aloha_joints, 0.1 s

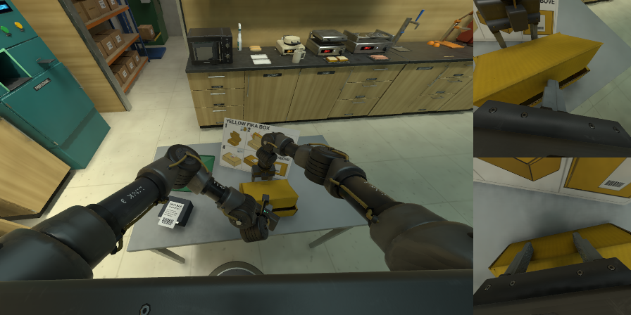R joints 62 7 -83 42 -72 -20 -64, 573 -145 65, -3 0 -100, 7 -100 0, 79. L joints 67 -12 -127 96 -23 -69 -47, 396 -153 134, 60 -44 -67, -59 -81 0, 0. Torso joints 921. Base. Camera 126 -1 812, 64 -1 -77, -2 -100 0
[1.168, -0.209, -2.225, 1.680, -0.397, -1.196, -0.822, 0.00, 1.076, 0.119, -1.450, 0.732, -1.255, -0.343, -1.116, 0.72, 0.921, 0.000, 0.000, 0.000]

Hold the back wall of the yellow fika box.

[1.143, -0.213, -2.256, 1.647, -0.325, -1.190, -0.872, 0.00, 1.077, 0.118, -1.450, 0.729, -1.259, -0.340, -1.115, 0.72, 0.921, 0.000, 0.000, 0.000]
